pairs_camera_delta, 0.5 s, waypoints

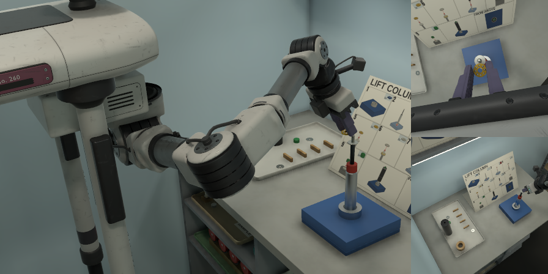R 321 -22 1226, 49 67 55, 43 36 -83, 23. Base. Camera 819, -8 -90 -43

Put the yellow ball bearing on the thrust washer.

position x=+17 y=+2 z=+9 rotation rx=+0.0 ry=-1.2 rz=-0.4 grip=-6 | base forward=+0 left=+0 turn_left=+0.0
